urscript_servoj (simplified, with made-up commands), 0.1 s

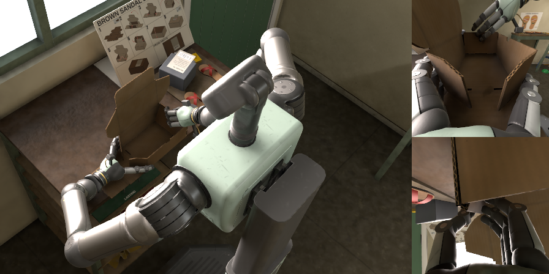R joints 73 53 -139 130 55 -67 -18, 481 -213 926, 78 1 -62, 6 99 9, 8, tips 0 -17 145, 23 15 147, 0 9 147, -23 6 146. L joints 30 31 -59 70 -41 45 99, 477 -15 873, 1 -100 -5, -100 0 -9, 126, tips 0 87 138, 23 -85 141, 0 -80 144, -23 -77 145. Torso joints 815. Base. Camera -274 608 2348, 34 -47 -81, -74 -67 8
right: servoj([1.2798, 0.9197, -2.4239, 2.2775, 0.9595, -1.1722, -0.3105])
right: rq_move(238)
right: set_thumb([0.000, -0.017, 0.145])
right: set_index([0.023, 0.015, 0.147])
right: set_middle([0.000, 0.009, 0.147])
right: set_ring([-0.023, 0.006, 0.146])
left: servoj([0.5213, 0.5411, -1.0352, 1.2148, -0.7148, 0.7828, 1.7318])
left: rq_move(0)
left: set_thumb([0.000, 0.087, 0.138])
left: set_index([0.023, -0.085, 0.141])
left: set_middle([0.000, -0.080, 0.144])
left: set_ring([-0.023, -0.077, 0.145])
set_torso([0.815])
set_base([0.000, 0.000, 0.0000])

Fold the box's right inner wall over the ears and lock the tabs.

right: servoj([1.2814, 0.9242, -2.4170, 2.2772, 0.9369, -1.1728, -0.2960])
right: rq_move(255)
right: set_thumb([0.000, -0.008, 0.141])
right: set_index([0.023, 0.011, 0.145])
right: set_middle([0.000, 0.005, 0.146])
right: set_ring([-0.023, 0.004, 0.144])
left: servoj([0.5241, 0.5023, -1.0625, 1.1192, -0.7100, 0.8992, 1.6932])
left: set_thumb([0.000, 0.084, 0.141])
left: set_index([0.023, -0.082, 0.141])
left: set_middle([0.000, -0.076, 0.145])
set_torso([0.814])
set_base([0.000, 0.000, -0.0001])
